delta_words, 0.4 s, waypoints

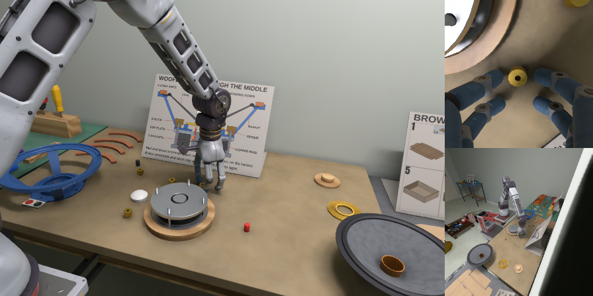R -20 467 700, -1 100 0, -41 -1 91, 34, tips 18 -25 146, 18 25 147, -18 25 146, -18 -25 146. Base. Camera 488, 2 45 89, 100 -5 0

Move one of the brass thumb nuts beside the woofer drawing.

R right 0 close 14t500508500i500492500m500493500r500507500 B500500500
